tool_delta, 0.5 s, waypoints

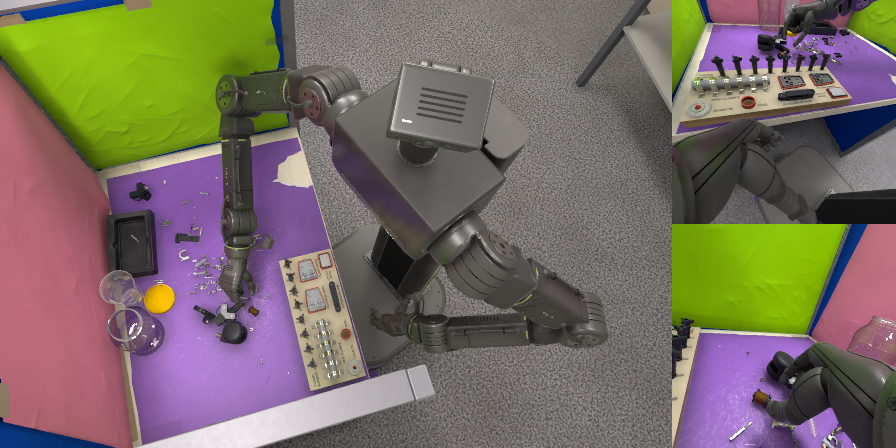R -171 1329 314, 29 87 -40, -49 -23 -84, 15, tips 12 20 105, 13 58 106, 6 37 63, -9 34 55, -19 34 49. L 191 1344 303, 8 73 68, 88 -38 30, 81, tips 13 10 103, 18 -89 104, 3 -90 105, -11 -90 102, -24 -88 86. Base. Camera 1385, 4 93 36, 100 -4 0

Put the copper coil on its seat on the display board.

R500502538500505503499t500500500i500500500m500500500r500500500l500500500 L500500500 B500500500
